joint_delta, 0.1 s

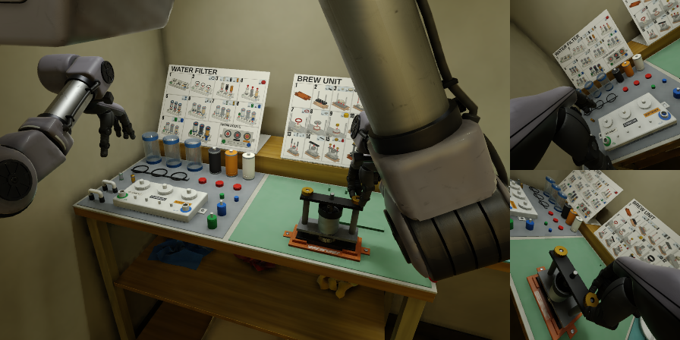R joints -12 30 103 37 -54 -14, 416 -390 156, -1 0 -100, 95 30 -1, 19, tips 14 29 124, 22 65 125, 5 63 125, -12 41 58, -27 39 53. L joints -5 -12 117 -9 -74 -5, 436 223 236, 0 0 -100, -100 0 0, 96, tips 15 12 123, 26 -105 124, 5 -106 125, -16 -106 122, -40 -102 103. Torso joints 720. Base. Camera -264 -261 569, 87 15 -47, 18 -98 1

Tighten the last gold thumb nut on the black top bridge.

R492402509223492804485t502507498i500495499m500497499r500501499l500501498 L500500500499500500500 B500500500
